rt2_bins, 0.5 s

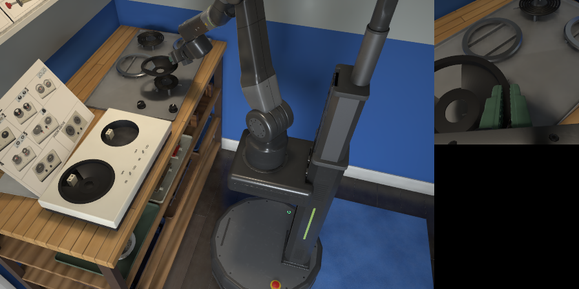R 534 -302 164, 68 -40 -62, -54 -84 -4, 8. Base. Camera 3 861 1016, 19 -65 -74, -96 -28 0

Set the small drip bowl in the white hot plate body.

0 121 218 129 130 127 123 255 128 128 128
